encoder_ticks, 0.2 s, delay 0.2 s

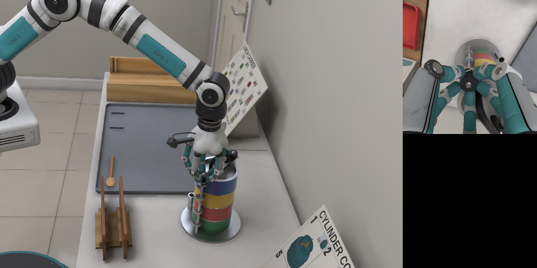R joints 43 38 82 0 60 -75, 511 -424 222, 0 0 -100, 85 53 0, 26, tips 0 -25 146, 21 -7 147, 10 14 147, -12 16 147, -21 -7 147. Torso joints 697. Base. Camera -69 -1286 997, 46 71 -53, 87 -49 9
2541,2476,2980,2052,2736,1192,26,0,-25,146,21,-7,147,10,14,147,-12,16,147,-21,-7,147,697,0,0,2048

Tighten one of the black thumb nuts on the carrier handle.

2541,2476,2980,2051,2738,1247,8,0,4,128,-17,5,117,-13,-18,114,11,-16,115,18,6,115,697,0,0,2048
